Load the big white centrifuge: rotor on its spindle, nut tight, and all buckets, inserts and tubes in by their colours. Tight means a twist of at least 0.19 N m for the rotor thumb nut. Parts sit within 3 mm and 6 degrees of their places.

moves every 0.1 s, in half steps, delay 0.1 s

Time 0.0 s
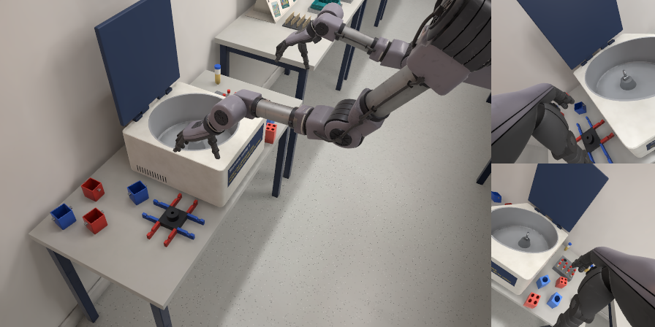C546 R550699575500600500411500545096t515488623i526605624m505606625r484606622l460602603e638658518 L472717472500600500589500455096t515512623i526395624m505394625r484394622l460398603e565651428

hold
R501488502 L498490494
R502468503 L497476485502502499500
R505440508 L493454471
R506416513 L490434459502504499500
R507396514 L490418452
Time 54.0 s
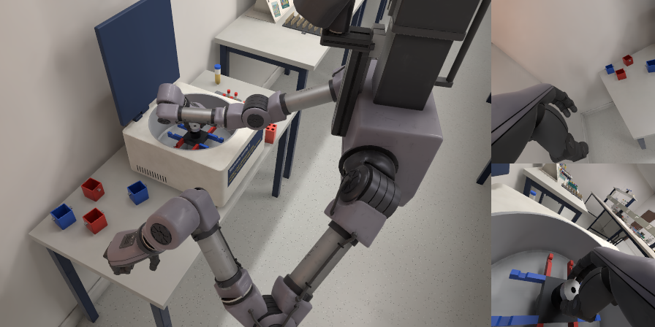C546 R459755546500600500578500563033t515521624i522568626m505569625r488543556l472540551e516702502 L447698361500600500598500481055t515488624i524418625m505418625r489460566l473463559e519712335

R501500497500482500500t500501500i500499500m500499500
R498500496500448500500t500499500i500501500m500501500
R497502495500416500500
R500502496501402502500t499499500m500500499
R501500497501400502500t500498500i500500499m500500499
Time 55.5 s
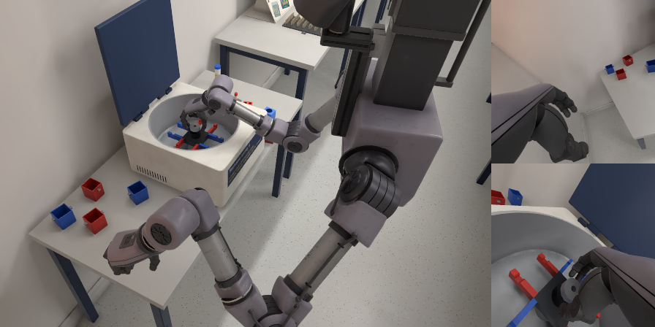C546 R459755544500600501401500516047t515516624i523578625m505577626r489541565l473538559e554735514 L447698361500600500598500481055t515488624i524418625m505418625r489460566l473463559e519712335

R501500502497398499500
R501498502497398499500
R501498502497398499500
R499498503497398499500
R500498504499400498500
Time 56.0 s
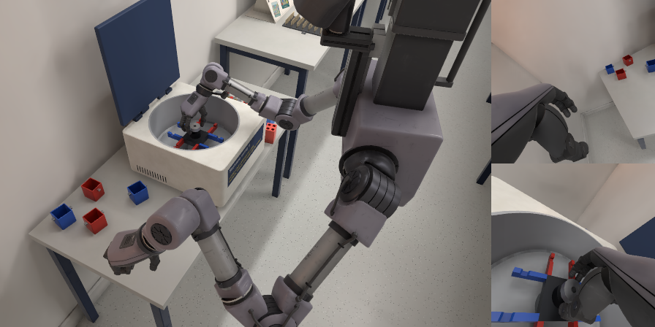C546 R460755544500600501431501428047t515516624i523578625m505577625r489540566l473538559e545723530 L447698361500600500598500481055t515488624i524418625m505418625r489460566l473463559e519712335

R499498503500402500500
R500498500499418498500
R501498497499438498500
R504498498501466497500
R504498500502488499500
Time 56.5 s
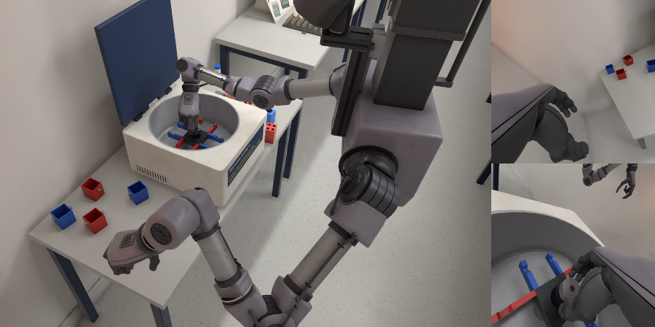C546 R459755545499600500504500400047t515516624i523578625m505577625r489540566l473538559e522699528 L447698361500600500598500481055t515488624i524418625m505418625r489460566l473463559e519712335

hold
R500502500
hold
hold
Rt500502500i500499500m500498500
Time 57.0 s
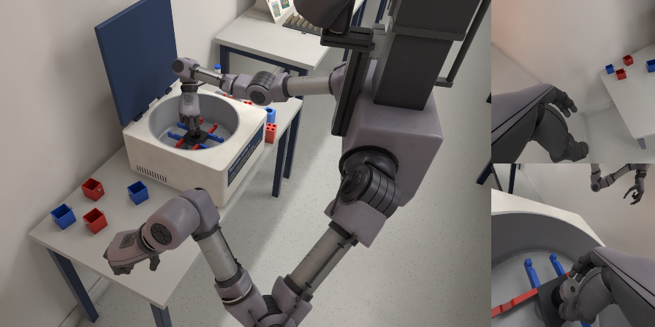C546 R460755545500600500509500400047t515516624i523578625m505577625r489540566l473538559e521697527 L447698361500600500598500481055t515488624i524418625m505418625r489460566l473463559e519712335

R500500500500502500500t500505500i500495500m500495500
R500500500500504500500m500495500
R500500500500504500500t500504500i500496500m500495500
R500500500500506500500t500499500i500496500m500495500
R500500500500512500500i500496500m500495500
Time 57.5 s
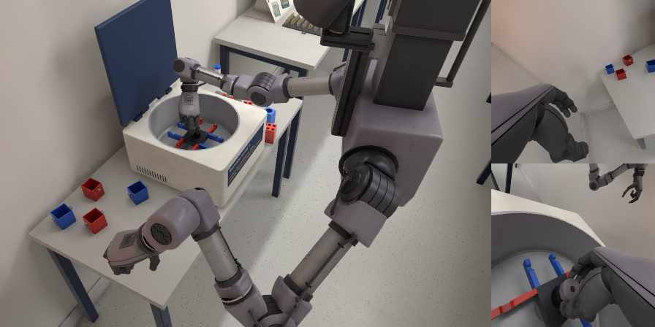C546 R460755545500600500506500400038t515519625i523572625m505571626r489540566l473538559e522699528 L447698361500600500598500481055t515488624i524418625m505418625r489460566l473463559e519712335

R500502500500536500500i500496500m500494500
R500502500500562500500i500496500m500500499
R503500501500580500500t500503500i500500501m500498499
R501500502500594500500t500508499i500498499m500496498r500500499l500500499
R499500503498604501500t501514498i500495499m500493498r500500497l500500497
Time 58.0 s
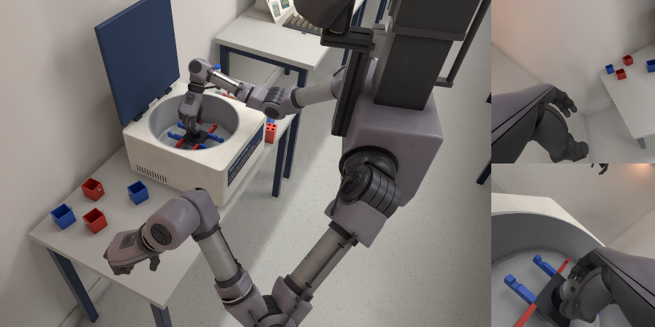C546 R459755544501600501457501410036t515518625i523570626m505569625r489540566l473538559e534714530 L447698361500600500598500481055t515488624i524418625m505418625r489460566l473463559e519712335

R501500502498606501500t501515497i500494498m500491497
R500500500501608502500i499493498m500490497r500500497
R498502501501606502500r500500497l500500498
R498500501501610502500l500500498
R499500503500608500500t502514497r500500497l500500498
